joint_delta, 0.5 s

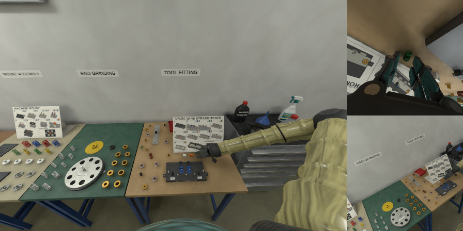R joints 110 69 27 123 -155 -36 -97, 621 -397 913, 54 8 -84, -14 99 0, 34. Torso joints 837. Base. Head -17 36. Camera 134 -27 1701, 78 -24 -58, -29 -96 0

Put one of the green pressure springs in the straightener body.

R499500500500499500501476 B500500500 E501500
